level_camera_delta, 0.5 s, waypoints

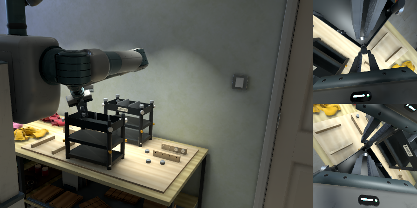R -393 485 1490, 2 84 55, 89 -26 37, 19. L -421 484 1560, 0 100 0, -92 0 -39, 23. Base. Camera 1511, 1 26 97, 100 -5 0

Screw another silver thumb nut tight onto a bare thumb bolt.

R495497509501499501481 L499500500500500500477 B500500500
